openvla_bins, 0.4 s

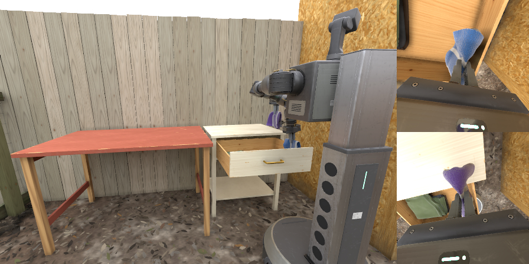R 679 -170 1450, 2 98 20, 99 -4 10, 8. L 692 67 1220, 19 96 23, 97 -21 8, 9. Base. Camera 1128, -2 -98 -21

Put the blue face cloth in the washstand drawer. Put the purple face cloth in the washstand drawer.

128 128 128 128 128 128 11 134 153 132 130 130 119 11 128 128 128
